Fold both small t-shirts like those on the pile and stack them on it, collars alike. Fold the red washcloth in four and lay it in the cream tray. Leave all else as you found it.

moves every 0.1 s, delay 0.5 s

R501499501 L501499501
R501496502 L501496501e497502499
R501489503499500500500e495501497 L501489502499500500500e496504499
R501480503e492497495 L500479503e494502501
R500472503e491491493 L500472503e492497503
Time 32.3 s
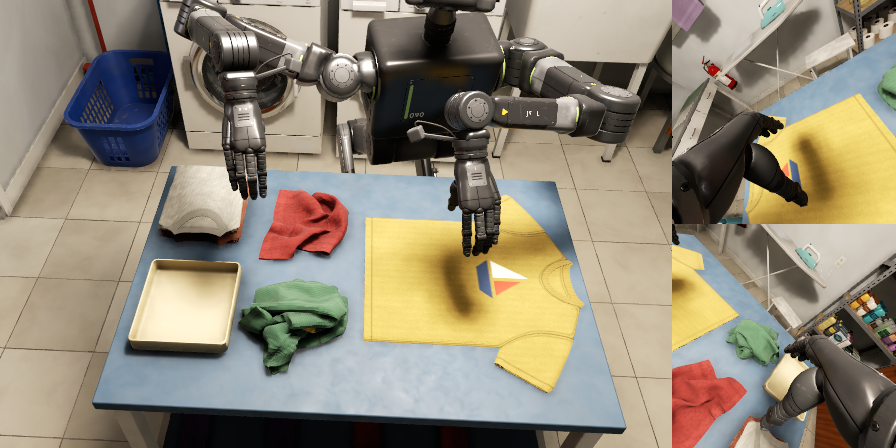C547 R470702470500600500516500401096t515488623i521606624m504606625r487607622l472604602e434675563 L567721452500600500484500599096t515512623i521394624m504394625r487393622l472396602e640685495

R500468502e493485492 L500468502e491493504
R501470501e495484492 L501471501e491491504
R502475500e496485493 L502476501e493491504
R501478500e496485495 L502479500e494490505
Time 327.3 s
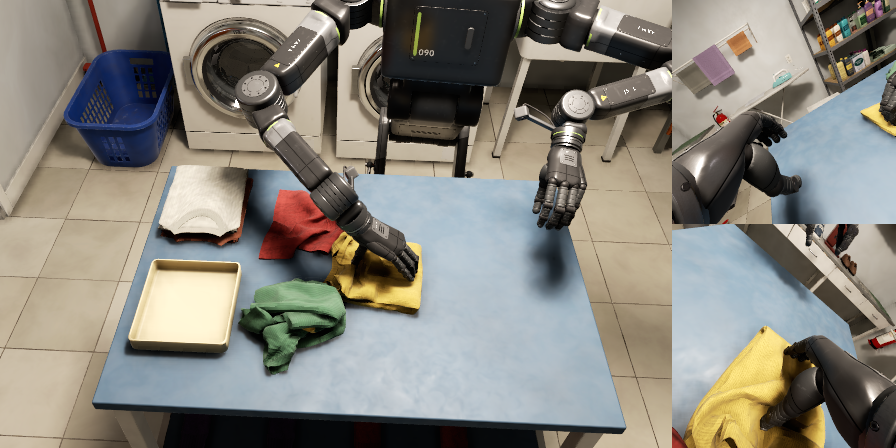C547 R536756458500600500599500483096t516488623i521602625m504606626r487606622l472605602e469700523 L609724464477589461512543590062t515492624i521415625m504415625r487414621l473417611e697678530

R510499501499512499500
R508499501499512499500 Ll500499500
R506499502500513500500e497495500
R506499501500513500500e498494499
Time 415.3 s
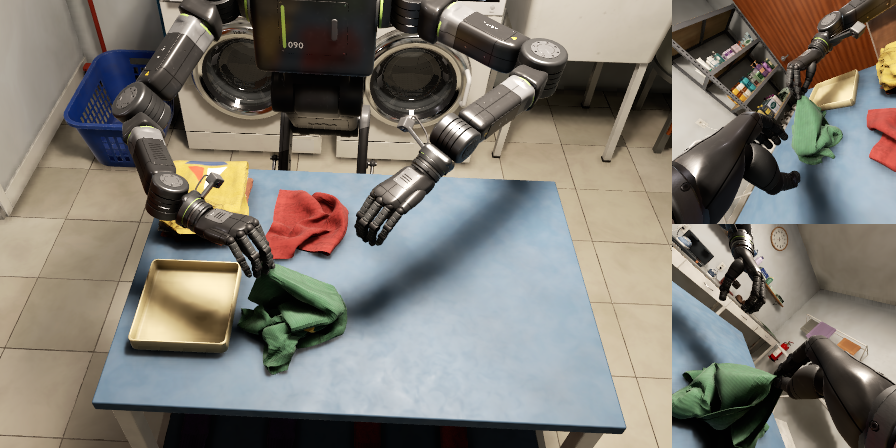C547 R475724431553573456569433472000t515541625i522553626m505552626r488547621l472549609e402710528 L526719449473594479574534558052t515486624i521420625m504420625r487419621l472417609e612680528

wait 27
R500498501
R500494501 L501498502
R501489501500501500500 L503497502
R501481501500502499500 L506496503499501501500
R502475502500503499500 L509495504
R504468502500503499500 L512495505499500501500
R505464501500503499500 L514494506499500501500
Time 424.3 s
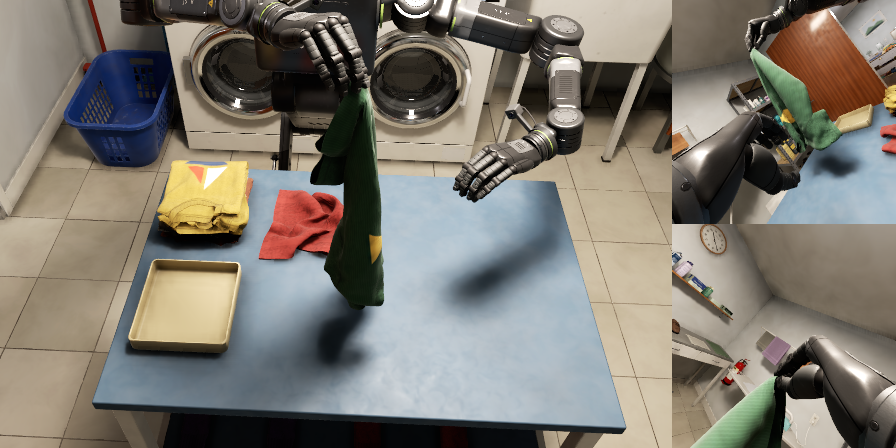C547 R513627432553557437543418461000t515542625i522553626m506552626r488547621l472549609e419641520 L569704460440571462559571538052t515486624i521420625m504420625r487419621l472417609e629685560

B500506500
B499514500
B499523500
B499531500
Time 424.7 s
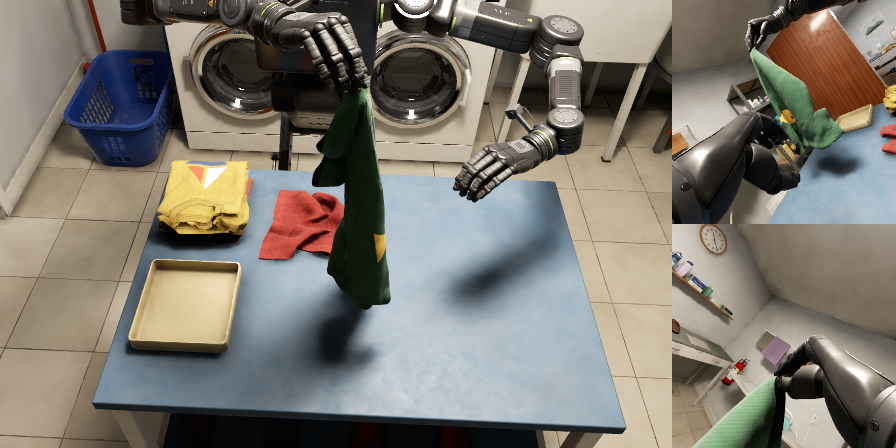C547 R513627432553557437543418461000t515542625i522553626m506552626r488547621l472549609e419641520 L569704460440571462559571538052t515486624i521420625m504420625r487419621l472417609e629685560

B498539500
B497545501
B497550501
B498555500
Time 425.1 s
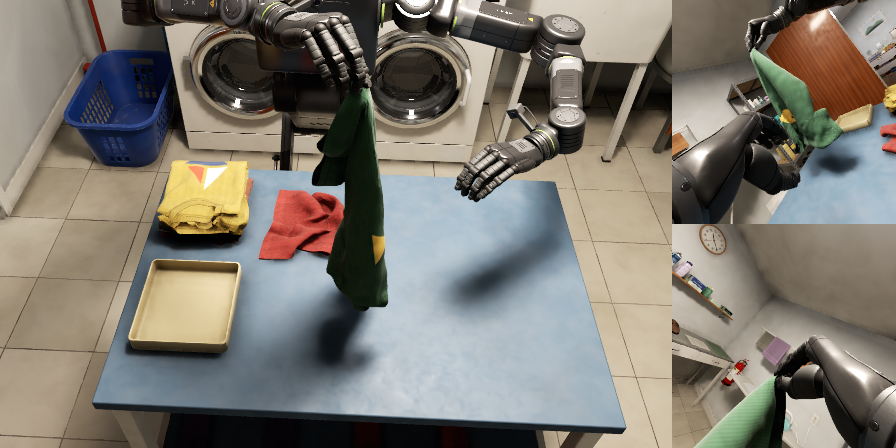C547 R515627432553557437542418461000t515542625i522553626m505552626r488547621l472549609e425641520 L572704460441571462560570538052t515486624i521420625m504420625r487419621l472417609e634685560

B498558500
B497560500
R500499501 B497559501
B497558501
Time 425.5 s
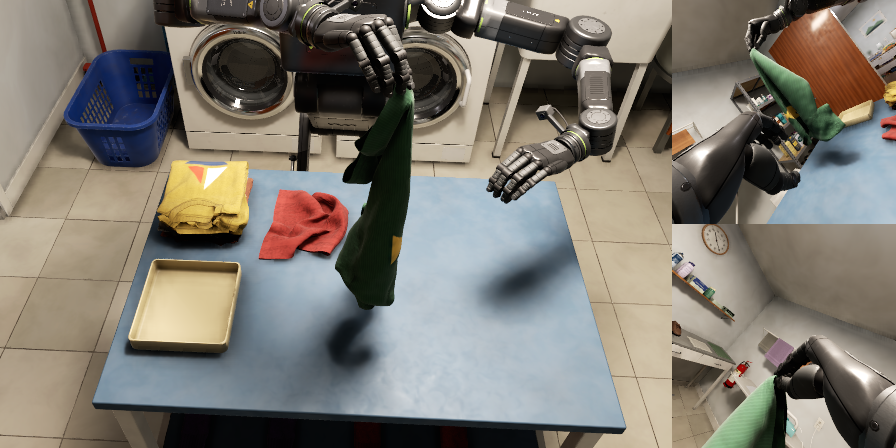C547 R534627432553557437543418461000t515542625i522553626m505552626r488547621l472549609e443641520 L590704459441571462559571539052t515486624i521420625m504420625r487419621l472417609e653685560

B497557501
B497554500
B498549500
B498545500
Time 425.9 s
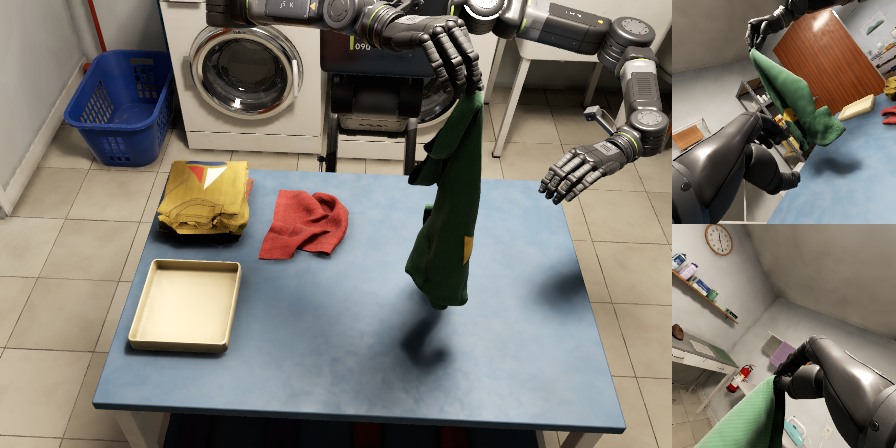C547 R559627431553557437543418461000t515542625i522553626m505552626r488547621l472549609e468641519 L615704458440571462559571539052t515486624i521420625m504420625r487419621l472417609e678685559

B498538500
B498530500
B499522500
B500515500
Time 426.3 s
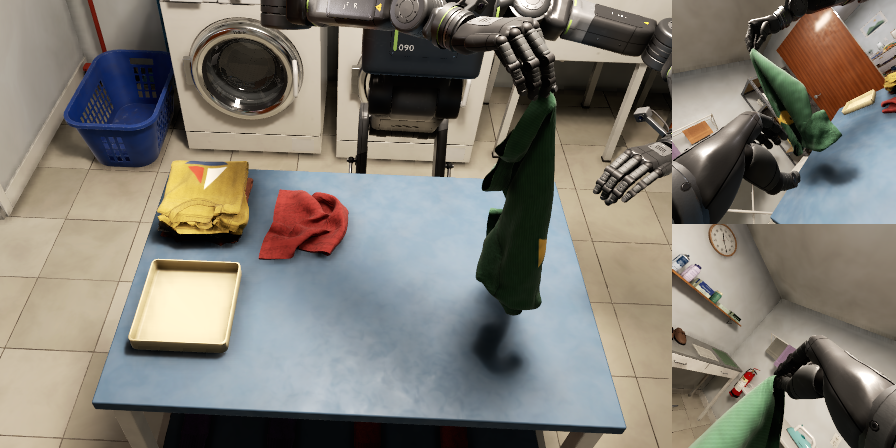C547 R583626431553557437543418461000t515542625i522553626m505552626r488547621l472549609e491641518 L639704458441571462559571539052t515486624i521420625m504420625r487419621l472417609e701685559

hold
hold
hold
hold
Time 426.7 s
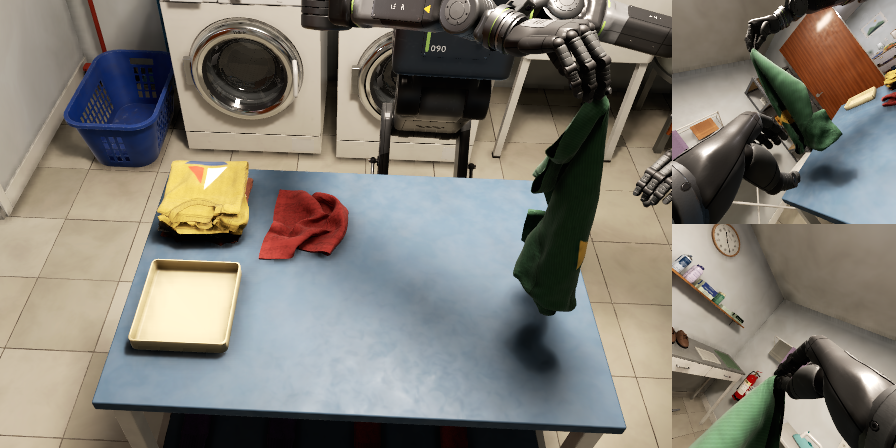C547 R598627430553557438543418461000t515542625i522553626m505552626r488547621l472549609e504641518 L654704458440571462559571539052t515486624i521420625m504420625r487419621l472417609e714685558

hold
hold
hold
hold
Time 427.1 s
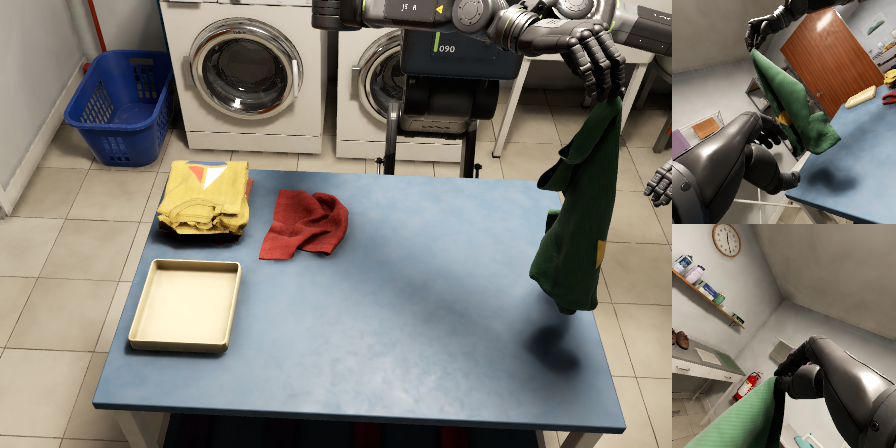C547 R600627430553557438543418461000t515542625i522553626m505552626r488547621l472549609e506641518 L656704457441571462559571539052t515486624i521420625m504420625r487419621l472417609e716685558

hold
hold
hold
hold
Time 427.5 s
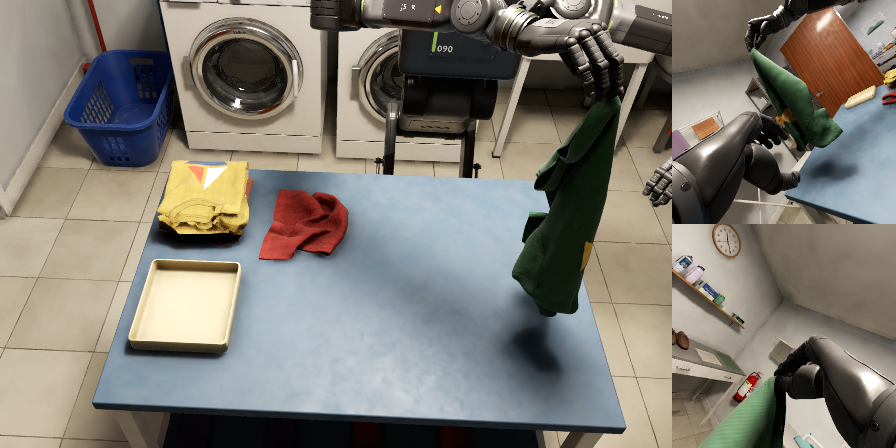C547 R600627430553557438543418462000t515542625i522553626m505552626r488547621l472549609e506641518 L657704458441571462559571539052t515486624i521420625m504420625r487419621l472417609e716685558

hold
hold
hold
hold
